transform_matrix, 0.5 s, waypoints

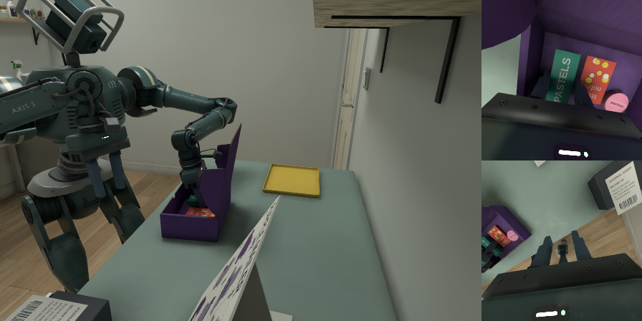R 469 -198 223, 17 1 -98, 7 -100 1, 38. L 414 153 28, 24 14 -96, 47 -88 -1, 41. Base. Camera 1054 -547 523, -54 76 -35, 81 59 2
right matrix: 0.982 0.069 0.174 0.469 0.069 -0.998 0.006 -0.198 0.174 0.006 -0.985 0.223; gripper: 0.038
left matrix: 0.848 0.475 0.236 0.414 0.454 -0.880 0.139 0.153 0.274 -0.011 -0.962 0.028; gripper: 0.041
base: 0.000 0.000 0.000

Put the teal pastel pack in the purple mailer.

left matrix: 0.848 0.475 0.238 0.414 0.454 -0.880 0.138 0.153 0.275 -0.009 -0.961 0.016; gripper: 0.037
